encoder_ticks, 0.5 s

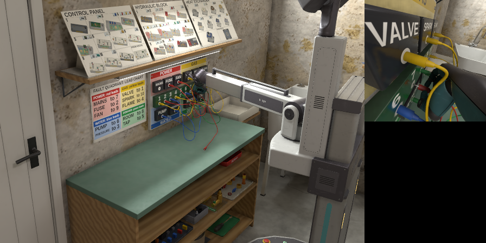R joints 21 90 276 -34 -58 94, 855 -392 217, 48 -4 -88, -9 -100 -1, 0, tips 18 35 105, 19 59 104, 6 33 78, -8 30 70, -17 31 62. Torso joints 688. Base. Camera -382 1827 1027, 48 -80 -37, -85 -52 2
2288,3071,276,1664,1393,3118,0,18,35,105,19,59,104,6,33,78,-8,30,70,-17,31,62,688,0,0,2048

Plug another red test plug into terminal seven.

2287,3071,281,1663,1392,3118,0,18,40,102,19,54,102,6,33,76,-8,30,68,-16,32,63,688,0,0,2048
